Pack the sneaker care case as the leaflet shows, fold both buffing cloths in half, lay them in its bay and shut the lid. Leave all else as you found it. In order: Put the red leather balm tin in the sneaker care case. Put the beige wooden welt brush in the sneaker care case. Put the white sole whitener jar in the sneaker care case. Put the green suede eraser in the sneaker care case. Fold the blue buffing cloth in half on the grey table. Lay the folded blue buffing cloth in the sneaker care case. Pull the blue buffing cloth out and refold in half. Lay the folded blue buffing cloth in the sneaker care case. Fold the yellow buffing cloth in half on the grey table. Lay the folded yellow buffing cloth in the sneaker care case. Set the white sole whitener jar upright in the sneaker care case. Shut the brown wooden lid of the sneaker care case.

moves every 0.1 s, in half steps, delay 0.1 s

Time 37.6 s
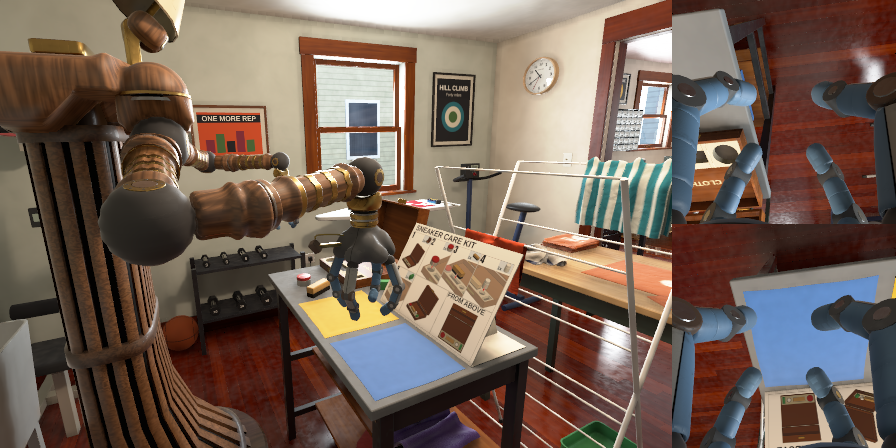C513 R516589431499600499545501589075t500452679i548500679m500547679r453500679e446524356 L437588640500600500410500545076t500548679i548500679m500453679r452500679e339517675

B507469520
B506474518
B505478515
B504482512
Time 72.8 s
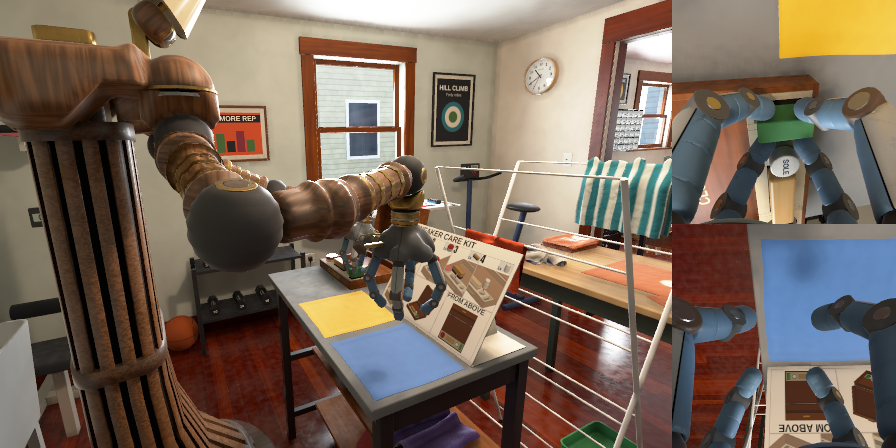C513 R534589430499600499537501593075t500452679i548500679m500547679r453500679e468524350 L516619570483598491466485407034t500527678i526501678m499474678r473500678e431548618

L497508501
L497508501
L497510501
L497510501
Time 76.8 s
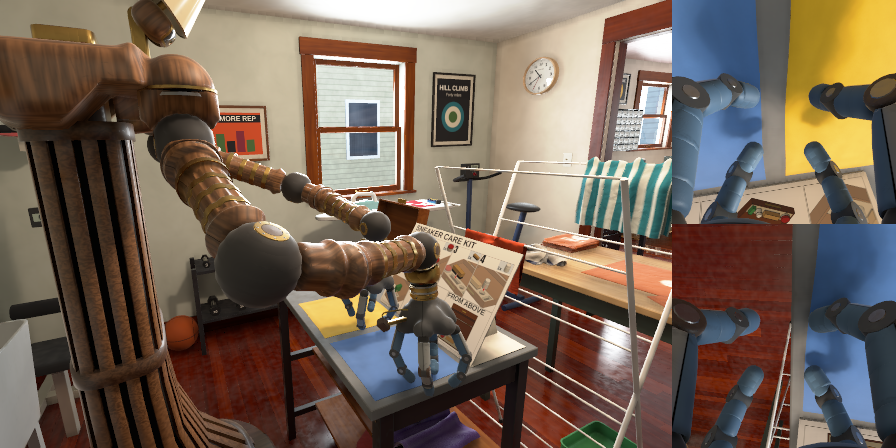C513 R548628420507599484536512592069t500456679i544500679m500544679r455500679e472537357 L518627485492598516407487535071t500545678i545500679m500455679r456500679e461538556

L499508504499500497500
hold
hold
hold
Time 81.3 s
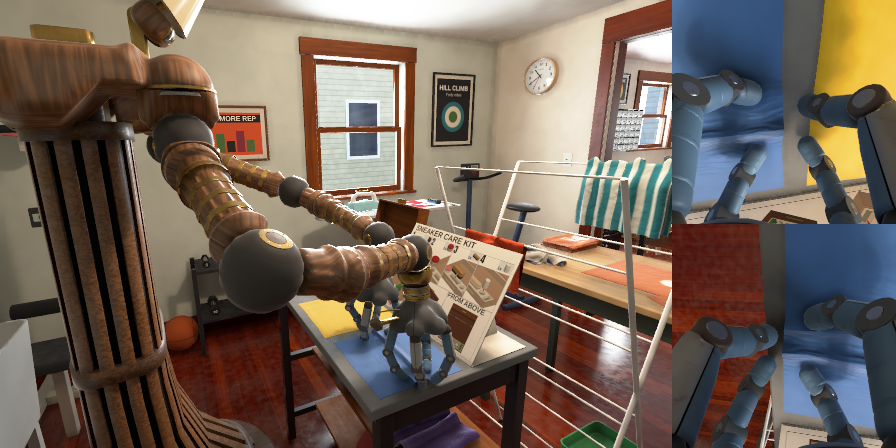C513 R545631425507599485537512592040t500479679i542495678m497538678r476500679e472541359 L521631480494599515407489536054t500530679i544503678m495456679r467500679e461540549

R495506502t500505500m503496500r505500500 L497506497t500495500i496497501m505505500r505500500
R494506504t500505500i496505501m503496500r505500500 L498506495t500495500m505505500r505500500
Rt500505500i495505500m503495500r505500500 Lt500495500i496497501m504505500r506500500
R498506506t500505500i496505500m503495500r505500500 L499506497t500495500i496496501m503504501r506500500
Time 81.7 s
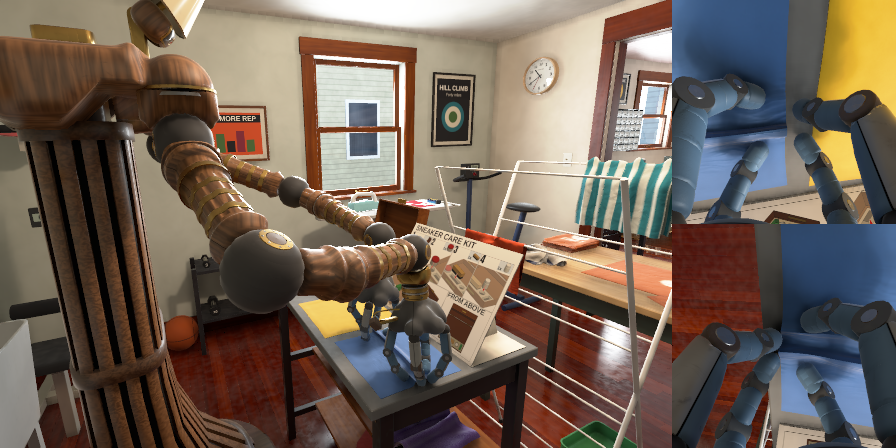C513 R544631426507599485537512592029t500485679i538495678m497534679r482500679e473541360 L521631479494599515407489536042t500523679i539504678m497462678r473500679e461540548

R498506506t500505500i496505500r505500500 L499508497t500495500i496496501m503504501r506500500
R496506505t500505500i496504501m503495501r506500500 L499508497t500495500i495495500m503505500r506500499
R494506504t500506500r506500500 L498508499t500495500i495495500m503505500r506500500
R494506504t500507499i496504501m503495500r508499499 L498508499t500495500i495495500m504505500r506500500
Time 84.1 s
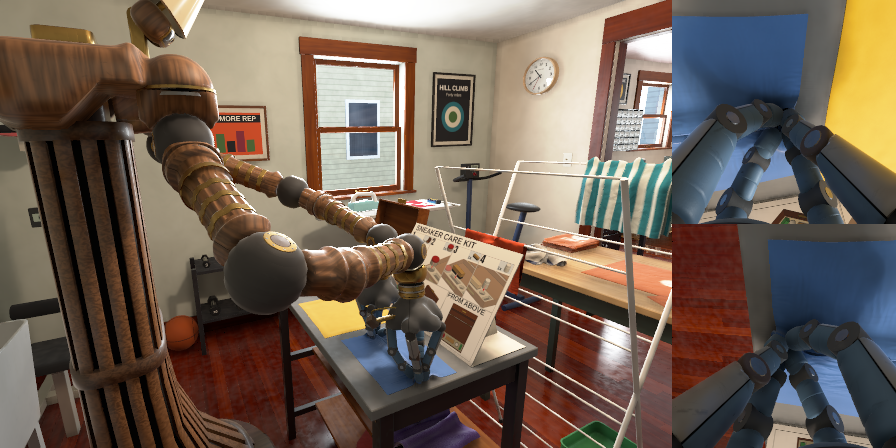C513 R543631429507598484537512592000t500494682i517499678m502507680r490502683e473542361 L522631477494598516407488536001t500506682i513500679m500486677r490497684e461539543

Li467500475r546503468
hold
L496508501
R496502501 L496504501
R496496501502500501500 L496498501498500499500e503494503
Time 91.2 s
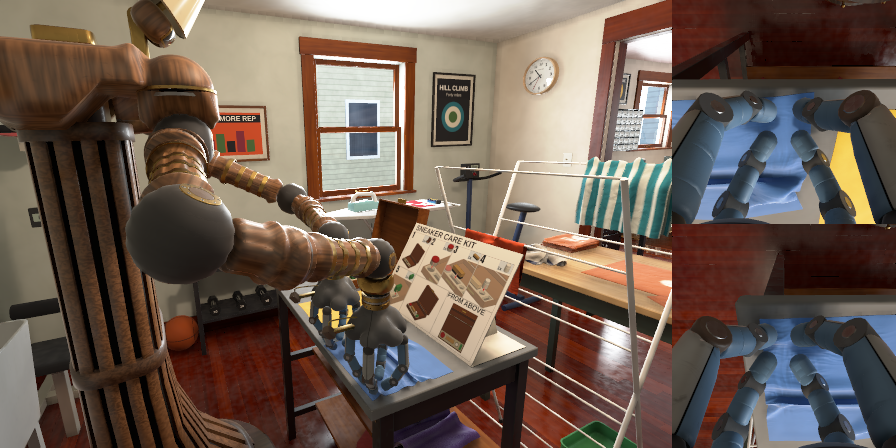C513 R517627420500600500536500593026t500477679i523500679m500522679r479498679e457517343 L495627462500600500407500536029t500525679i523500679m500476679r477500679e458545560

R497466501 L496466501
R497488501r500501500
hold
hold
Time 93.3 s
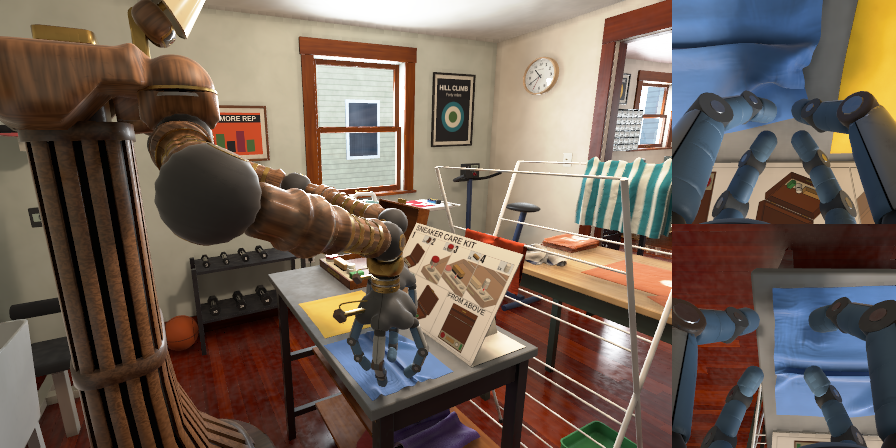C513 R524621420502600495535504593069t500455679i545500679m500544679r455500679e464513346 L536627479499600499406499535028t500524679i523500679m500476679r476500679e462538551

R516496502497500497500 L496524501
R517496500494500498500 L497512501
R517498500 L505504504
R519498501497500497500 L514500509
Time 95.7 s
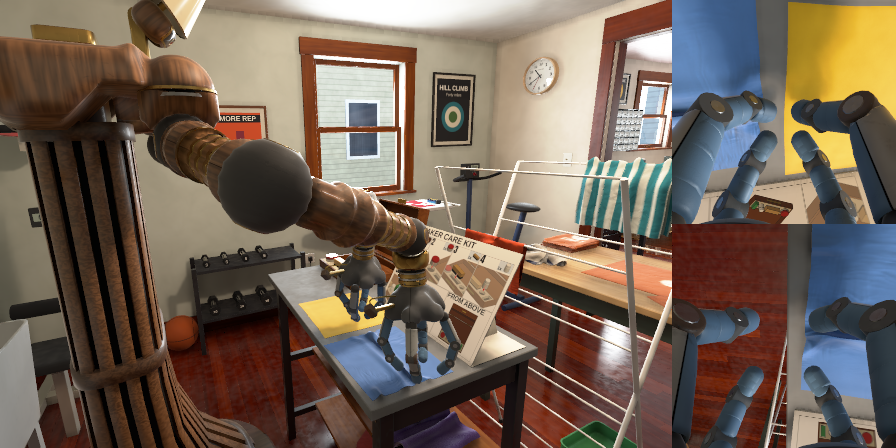C513 R541620419507599485536512593069t500455679i545500679m500544679r455500679e477512353 L512620483494599516407489535027t500523678i523500679m500476679r476500679e462536560

hold
hold
hold
hold
hold
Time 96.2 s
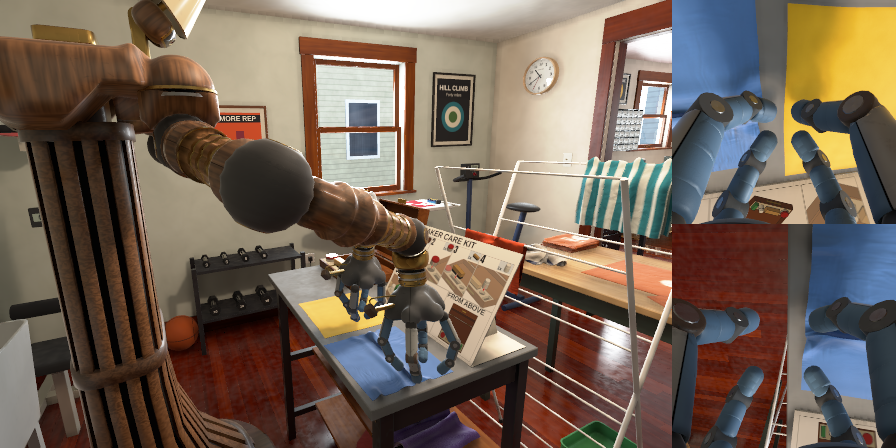C513 R541620419507598484536513592069t500455679i545500679m500544679r455500679e477512353 L512620482494599516407489535027t500523678i523500679m500476679r476500679e462536560

L496498499
hold
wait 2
R500500500501496498500t500494500i505500500m500506500r495500500 L494502500500496500500t500506501i506500501m500494500r494500500
R500502500501494498500t500489500i511500500m500512500r489500500 L490506498500494500500t500512501i512500501m500488500r489500500
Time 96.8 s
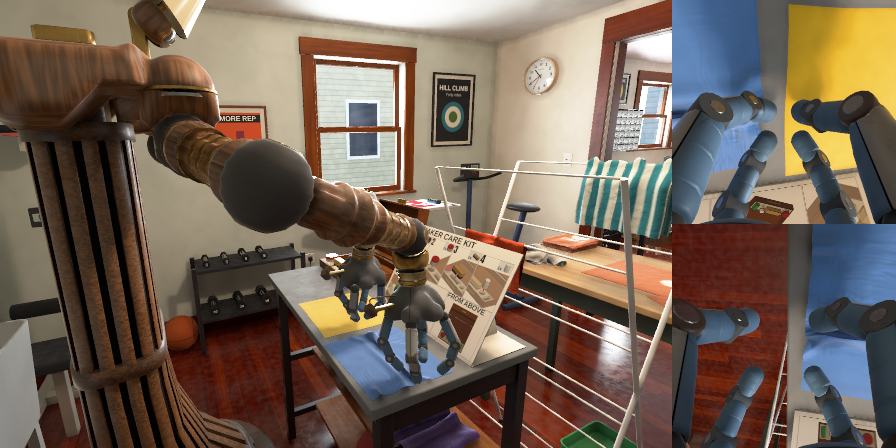C513 R541620419507598484535512593072t500454679i546500679m500545679r454500679e477512353 L512620482493599516406488533030t500525679i525500679m500475679r475500679e462537560

R497504501500496500500t500485500i516500500m500516500r484500500e507500505 L492508497t500516500i516500500m500484500r484500500
R497506501t500484500i517500500m500517500r483500500e509498505 L496508499t500517500i518500500m500482500r482500500
R497508501e505506504 L497508501t500518500i519500500m500481500r481500500
R497508501 L497508501500500500500t500518500i519500500m500481500r481500500
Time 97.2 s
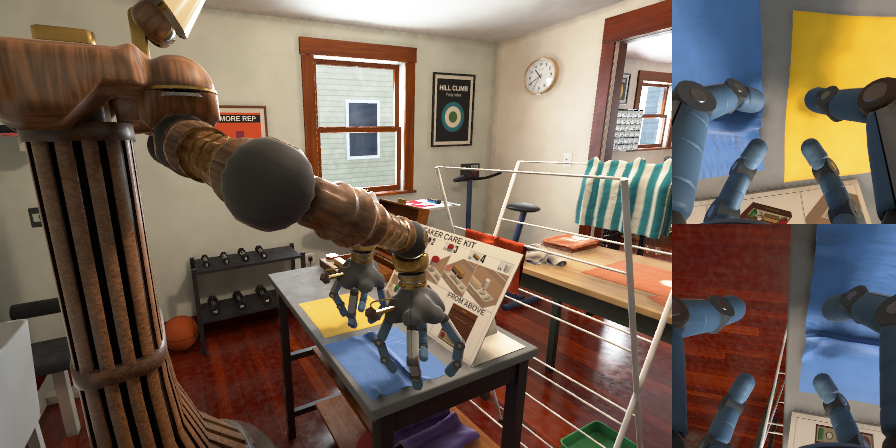C513 R542622419508598484533512594105t500437679i562500679m500562679r438500679e477512353 L511622482493599516406488532065t500543679i541500679m500458679r458500679e461538559

R497508501 L497510501t500518500i519500500m500481500r481500500
R497510501 L497510501t500515500i516500500m500484500r484500500
R497510501 L497510501t500509500
R497510501 L497510501
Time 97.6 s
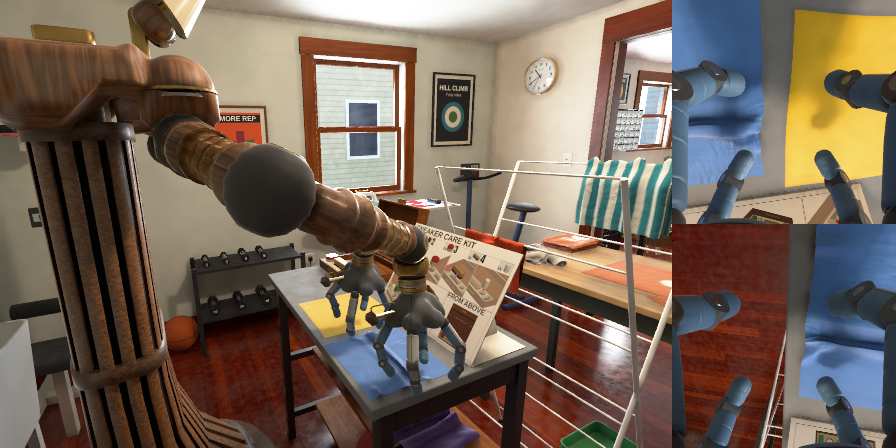C513 R541625419507598484533512594112t500434679i566500679m500566679r434500679e478514354 L511625482493599516406488532110t500565679i564500679m500436679r436500679e461539559

R498510499 L496512501
R498512499 L496512501
R497510501 L497510501
R496510501 L497510501
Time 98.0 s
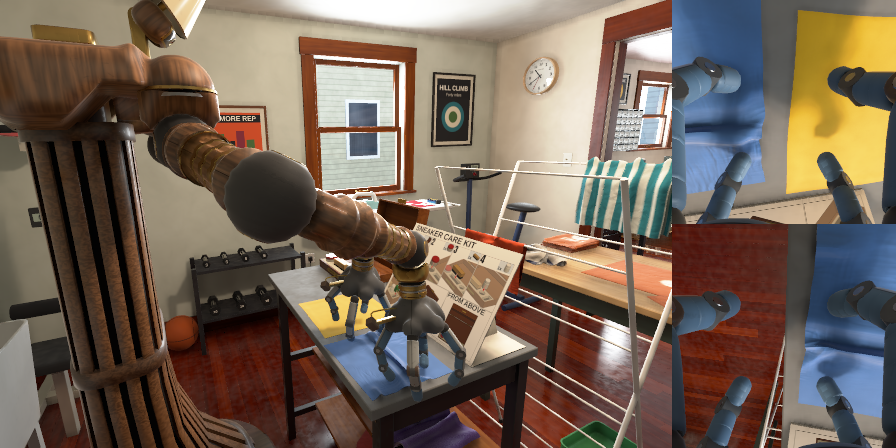C513 R542628419507598484533512594112t500434679i566500679m500566679r434500679e478516354 L511628482493599516406488532113t500566679i566500679m500434679r434500679e460541558

R496508501 L497508501
R497506501 L497508501
R497506501 L498508499
R497508501 L498508499
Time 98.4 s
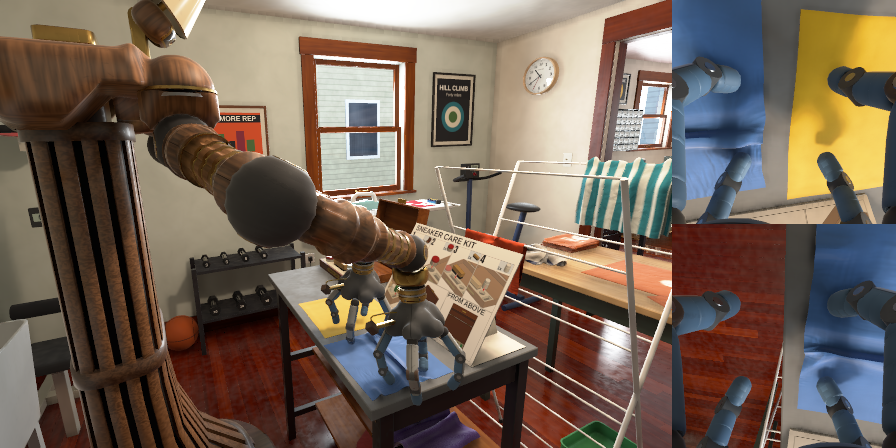C513 R541630419507598484533512594112t500434679i566500679m500566679r434500679e478518355 L511630482493599515406488532113t500566679i565501679m500434679r434500679e460542557

L497504501i501499500
hold
hold
R497502501t500505499i495501500m501495500r505500500 L497504501t500495500i495499500m501505500r505500500
R497502503t500505499 L498504499
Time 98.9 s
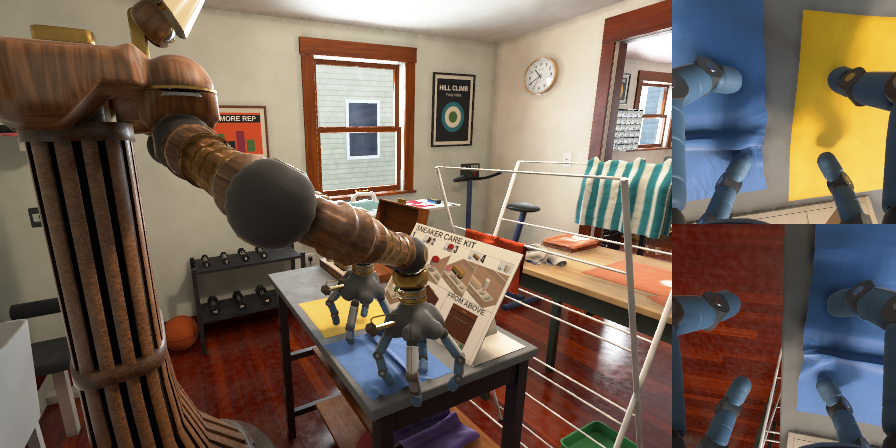C513 R541630419507599485533512594112t500434679i566499678m499565678r434500679e478518355 L511630482493599515406489532112t500566679i565501679m499434679r434500679e460542557

R496502505t500505500r505500500 L499504497t500495500m501505500
R497502503t500504500i495502500m501495500r505500500 L499504497t500495500i495499500m501505500r505500500
R497502503t500504500r505500500 L499504497t500495500i495498500m502505500r505500500
R496502505t500504500i495502500m501496500r505500500 Lt500494500m502505500r505500500
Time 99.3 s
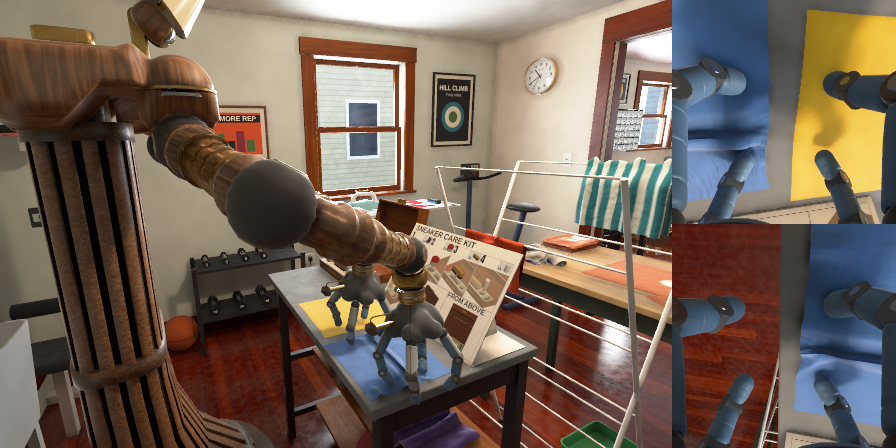C513 R541630420507599485533512594103t500440679i563498678m499562678r439500679e478518355 L512630481493599515406489532103t500560679i561502678m498437679r439500679e460542557

R496504505t500504500m502496500r505500500 L498504499t500494500i495497500m503505500r505500500
R496504505t500504500i496502500m502496500r505500500 L499504497t500494500r505500500
R496502505t500504500i496503500m503496500r505500500 L499504497t500494500i496497500m503505500r505500500
R496502505t500504500m503496500r505500500 L499504497t500494500i496497500m503505500r505500500
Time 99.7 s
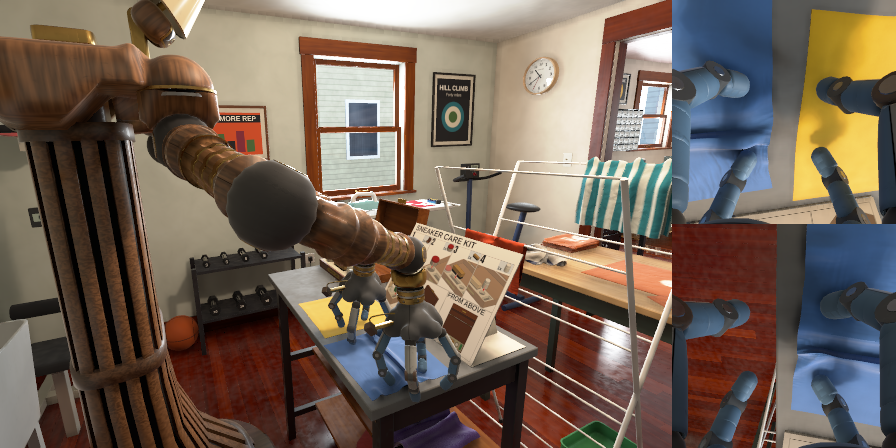C513 R541630421507599485533512594093t500446678i560496678m497559678r446500679e478519355 L512631480493599515406489532090t500552679i557503678m497442678r446500679e460542555

R496504505t500504500i496504500m503496500r505500500 L499504497t500494500i496497501r505500500
R496504505t500504501i496504501m502496501r505500500 Lt500494500i496497501m503504501r505500500
R494504504t500504501m503496501r505500500 L499504497t500494500i496497501m503504501r505500500
R494504504t500504500i496504501m503496501r505500500 L499506497t500494500i495497500m502505500r505500500
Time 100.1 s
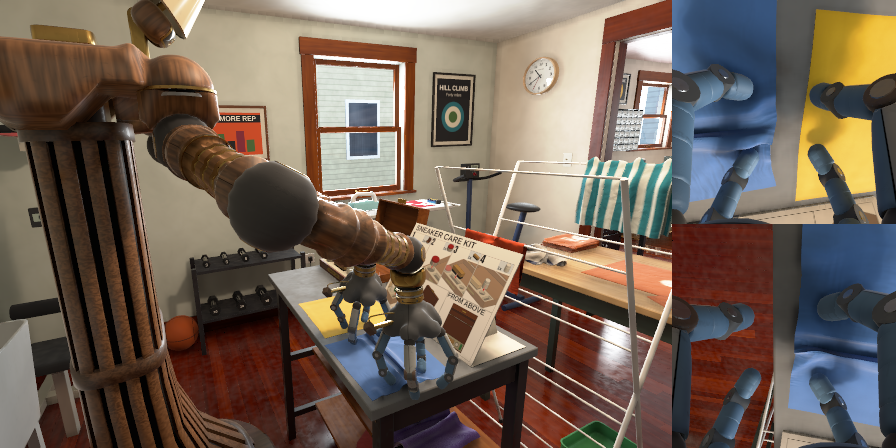C513 R540631421507599485533512594085t500451679i557496678m497556678r452500679e478519355 L512631479493599515406489532079t500544679i553503679m498446679r452500679e460542554

R496504505t500506499i495504500m504495500r505500500 L499506497t500494500i495497500m502505500r505500500
R495504507t500506500i495504500m504495500r505500500 L498506499t500494500i495497500m503505500r505500500
R495506507i495504500m504495500r505500500 L498506499t500494500i495497500m503505500r505500500
Rt500504500i496504500m504495500r505500500 L498506499t500494500i495497500m503505500r505500500
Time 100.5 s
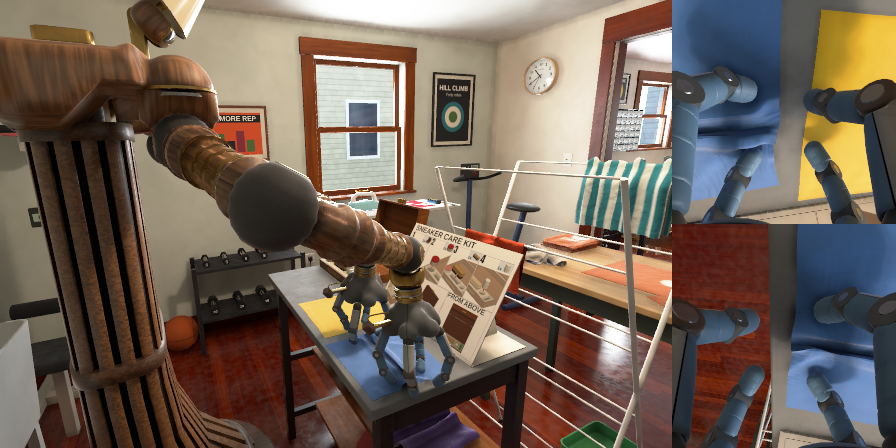C513 R540631422507599485533512594075t500457679i553496678m496552679r458500679e479519356 L513631478493599515406489532067t500536679i549503679m497449679r458500679e460542553

R496504505t500505500i496505500m504495500r505500500 L499506497t500494500i495497500m503505500r505500500
R496506505t500505500i496504500r505500500 L499506497t500494500i495496500m503505500r505500500
R494506504t500505500i496504500m504496500r505500500 L499506497t500494500i495496500m504505500r505500500
R494504504t500505500m504496501r505500500 Lt500494500i496496500m504505500r505500500
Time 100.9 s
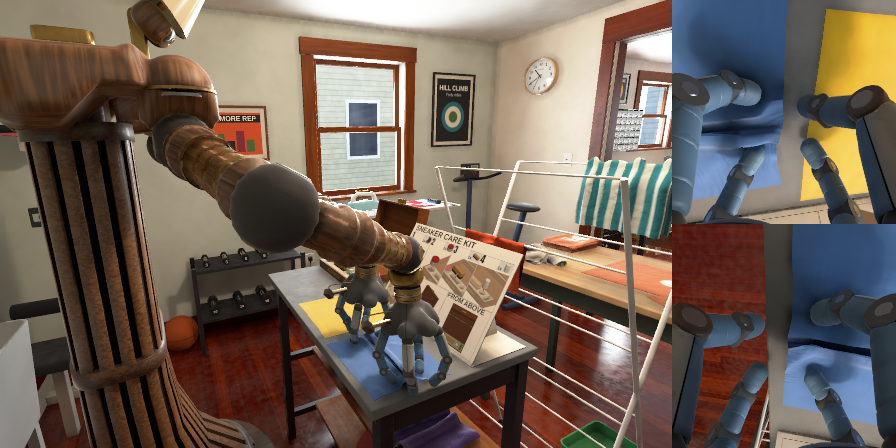C513 R540631423507599485533512594065t500463679i550495678m496548678r464500679e479520356 L513631477493599515406489532055t500529679i545503678m496454679r463500679e460542552

R495504507t500505500i496505501m504496501r505500500 L498506499t500494500i496497501r505500500
R495506507t500505500i497504501m504496501r505500500 L499506497t500494500i496497501m504504501r505500500
R494506504t500505500i497503501m504495500r505500500 L497506497t500494500i496497501m504504501r505500500
R494506504t500505500i496504501m505495500r505500500 L499506497t500494500i495496501m503504501r505500500
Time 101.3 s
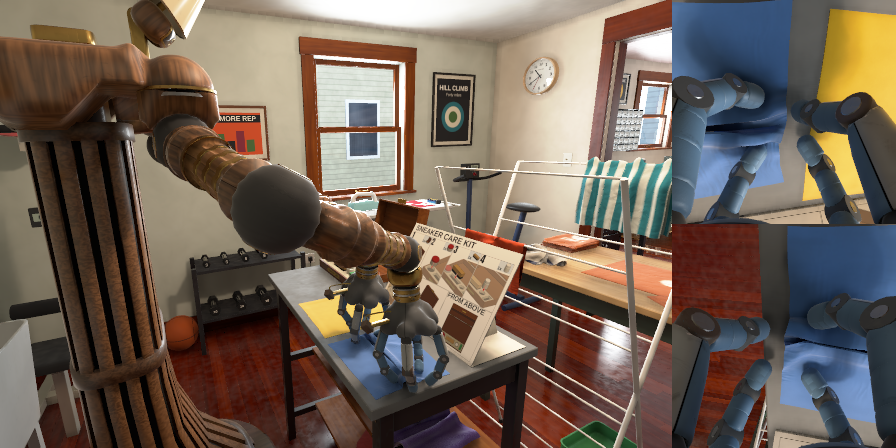C513 R539631424508599485533512594055t500469679i545496678m495544679r469500679e479520356 L514631477493599515406489532044t500521679i541504679m497458679r469500679e460542551

R494506504t500505500i496504501m505495500r505500500 Lt500494500i495496500m504505500r505500500
R496506505t500505500i496504501m504495501r505500500 L499508497t500494500i494496500m504506500r505500500e502494484
R498506506t500505500i496504501m503496501r505500500 Lt500494500i494496500m504506500r506500500
R498506506t500505500i495505500m503495500r506500500 L500508500t500494500i494496500m504505500r506500500
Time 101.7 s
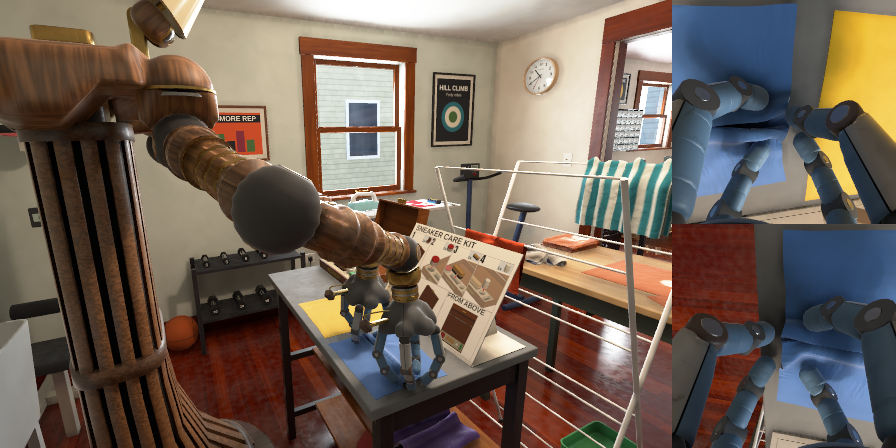C513 R538631425507599485533512594045t500475679i542495679m497539679r474500679e479520356 L514631476493599515406489532033t500515679i537504679m496462679r474500679e460541550

R496508505t500505500i495506500m503494500r506500500 L498508499t500494500i494496500m504505500r506500500
R496508505t500505500i495506500m503494500r506500500 L498508499t500494500i494496500m504505500r506500500
R494506504t500506499i495506500r506500499 L498508499t500493500i494496500m504505500r506500499
R495506502t500506500i496504501m504495500r506500500 L498508499t500494500i494495500m504505500r506500499
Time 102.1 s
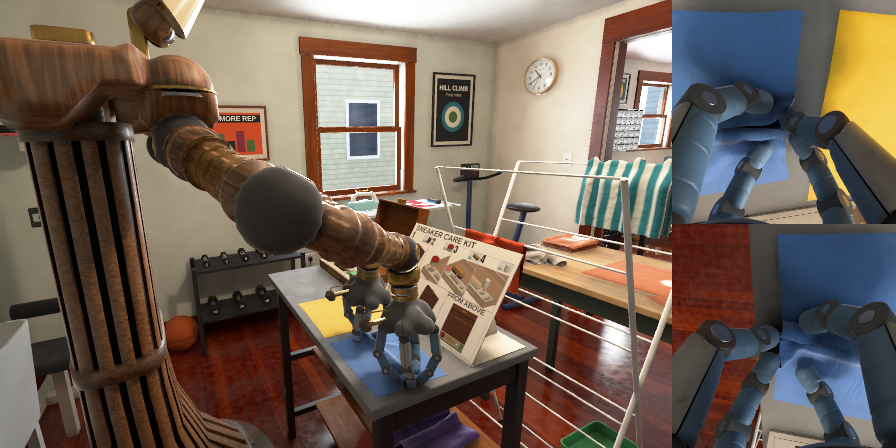C513 R539631426507599485533512594034t500481679i537496678m496534679r481500679e480521357 L514631475493599515406489532021t500507680i532505679m496467679r481500680e461540549

R495506502t500505500i496503501m504495500r506500500 L500508500i494495500m503505500r506500499
R495508502t500505500i496503501m504495500r505500500 L500508500i494495499m503505500r506500499
R497508503t500505500i496503500m503495500r506500499 L500508500i494495500m503505500r507500499
R497508503t500506499i496504500m503495500r507500499 L500508500i495496500r508501498
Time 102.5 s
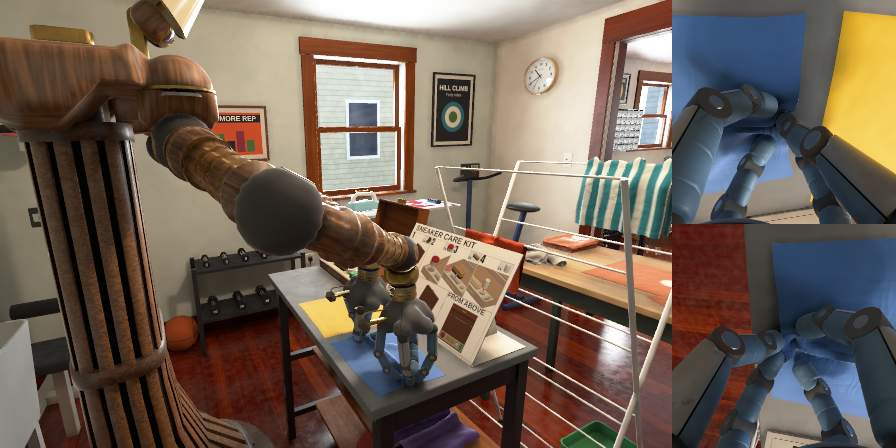C513 R538631426507599485533512594021t500488679i532496679m497528679r488500680e480521357 L515632474493599515406489532010t500503680i525503678m497473678r484499680e461540547

R496508505t500506499i495504500m503495500r507499500e507500505 L498508499i496497500m503499500r509501498
Rt500507499m503495500r508499500 L498508499i495497500r510501498
R495508502t500507500i496504501m504495500r509498499 L498508499r511501499
R496508505t500508499i496505500m504495500 L500508500i495497500r513501498
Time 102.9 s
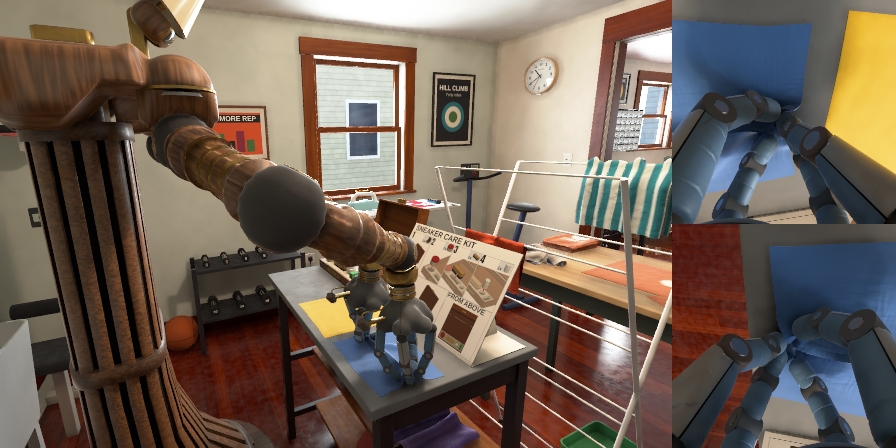C513 R538631427508599485533512594014t500491681i528496679m496524679r490502683e481520358 L515632473493599515406488532010t500504681i521503679m499474678r486499683e461540546

Ri495504500m503494500 Li495497500
Ri495503500m501495500 Li494499500m500499501
Ri495502500m500494500 Li494499499
Ri495502500m501493499 Li493500499
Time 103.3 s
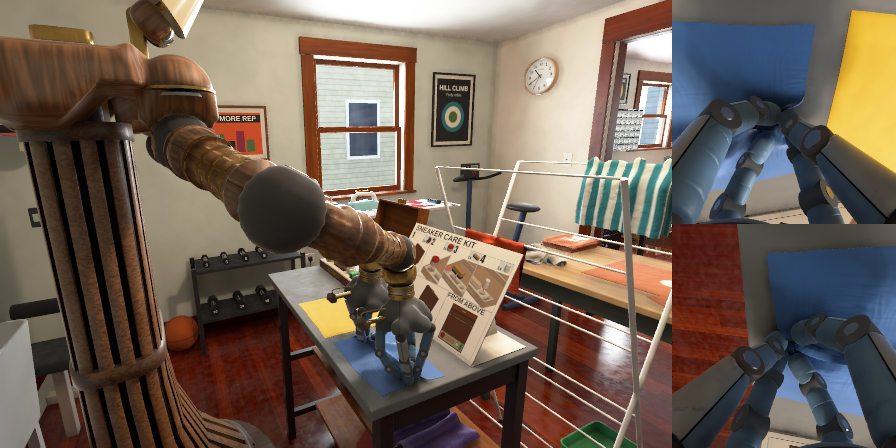C513 R537631428508598485533512594009t500491683i524498679m499520680r490502684e481520358 L515631473493599516406488532014t500506682i517500680m500473679r487501685e461540545

Ri494502500m501498499r507498497 Li492500499
Ri494502500 Li497500499r511499496
Rt500508496i497502498m501496498r508499496 L498512506t500485493i484500491m500513494r525499488
Rt500517491i486501492m501483491r523498488 Lt500476486i472500481m500526486r539499477
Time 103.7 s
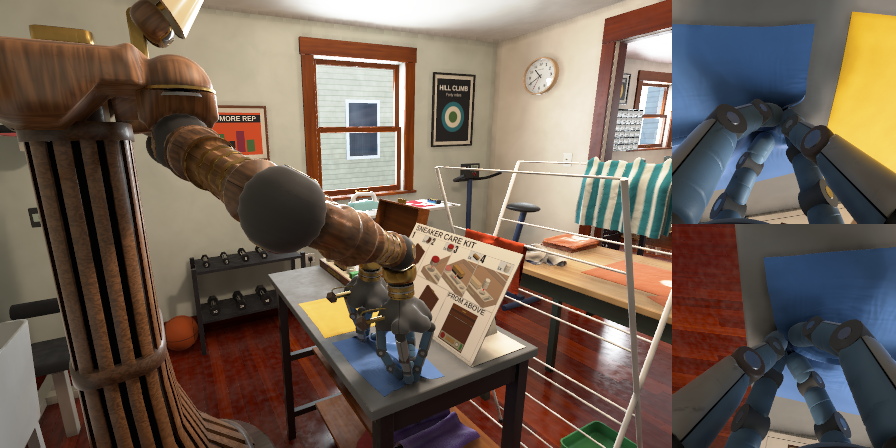C513 R537631428508599485533512594008t500491683i520499680m499519680r489502684e481520358 L515631472493599515406489532014t500506682i516500681m500473679r487500685e461540545

Rt500526485i474501483m501471482r537498477 Lt500469480i464500473m500533479r549500467
Rt500532480i468501478m500464475r545498469 Lt500470481i467501475m500524484
Lm501520487
hold
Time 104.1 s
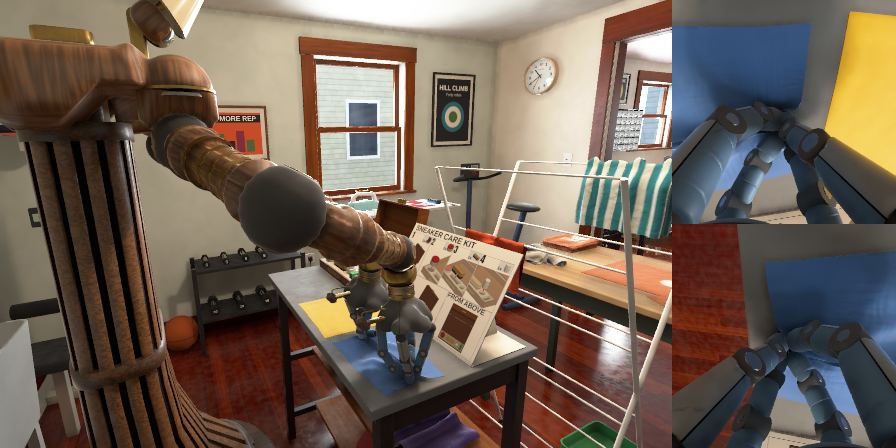C513 R537631428508598484533512593002t500494682i517500677m501516679r492503683e481521358 L515631473493598516406488532000t500503681i512499678m498486672r489499684e461540545

Rr543497469
Lm502519487
hold
L499508502
R497502503501500503500 L499504502
R497496503 L502498501496500499500
R494488504504500501500 L502490501
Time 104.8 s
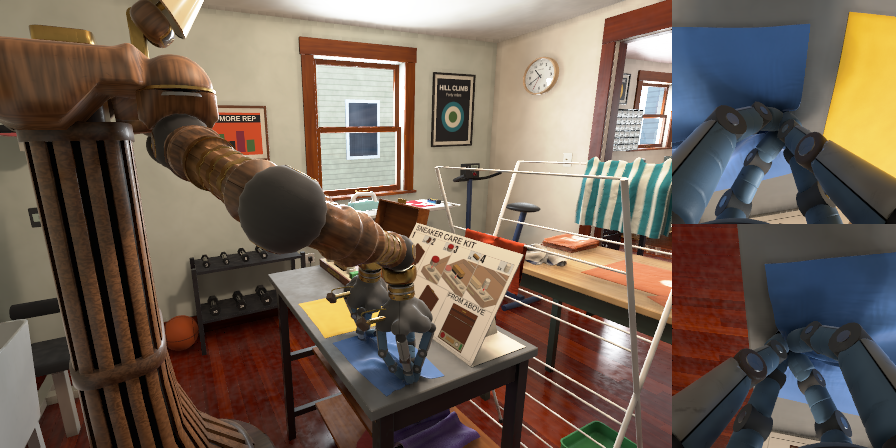C513 R537631428507599485534512593002t500494682i516501677m501516679r492504683e481520358 L515631473493598516406488532000t500503681i512499678m498486672r489498684e461540546

R494478504504500501500 L498480499496500499500
R494466504506500502500t500527483i473499482m498469479r540496473 L497466497494500498500t500474484i470502479m502517490r544502471
R494456504508500503500t500521488i481499489m498477486r531496481 L499456497493500495500t500481489i478502485m502509495r535503479
R495454502507500505500t500516491i488499493m498483491r524496487 L498454499493500495500t500486493i484502491m502503499r528503486
